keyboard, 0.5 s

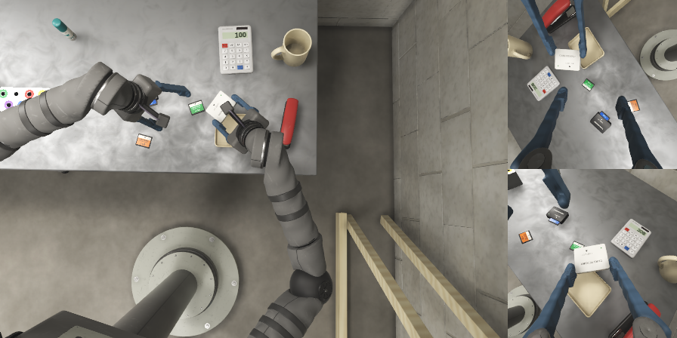R -68 985 235, -39 77 51, 62 -19 76, 68. L -212 928 233, 30 95 9, -67 27 -69, 100. Camera 1102, 0 100 8, 100 0 0

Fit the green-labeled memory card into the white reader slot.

R> d43 r10 s46 i2 q4 l2 x10 L> d32 f76 w26 i4 e17 j17 x46
